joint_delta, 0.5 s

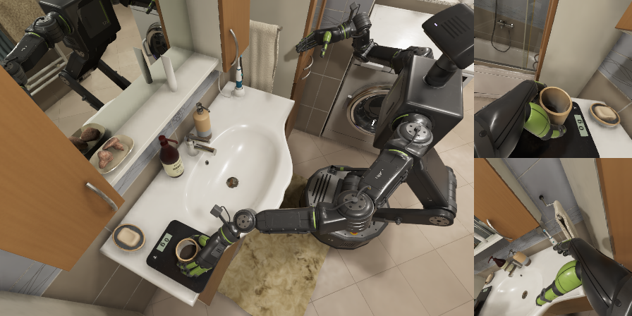R joints 53 44 -21 133 -122 79 -71, 457 -101 275, 26 88 -40, 94 -32 -11, 96, tips 15 -12 123, 21 106 124, 4 106 125, -13 107 122, -28 104 102. L joints 85 74 -102 53 -144 34 -39, 546 783 79, 79 19 -59, 21 -98 -3, 62, tips 15 -9 125, 21 -84 125, 4 -88 126, -13 -89 122, -28 -82 109. Torso joints 304. Camera 306 884 884, 26 -50 -83, -90 -44 -2

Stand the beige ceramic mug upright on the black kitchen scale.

R499500500500500499500500 L489497499496493495514485t501464493i500519498m500510499r500505500l500501500
